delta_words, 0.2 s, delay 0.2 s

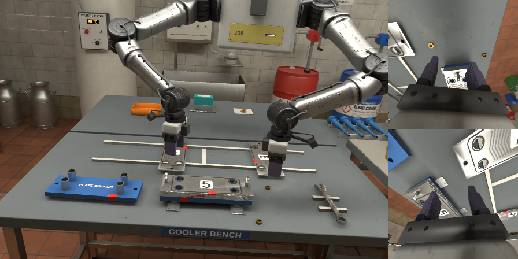R -43 480 962, 1 100 -1, 33 0 94, 59. L 282 477 849, 4 100 -1, -32 0 -95, 59. Base. Camera 606, 2 39 92, 100 -5 0

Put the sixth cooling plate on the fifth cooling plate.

R right 63 down 1 away 89 cw 15 L right 23 down 1 away 6 cw 15 B500500500
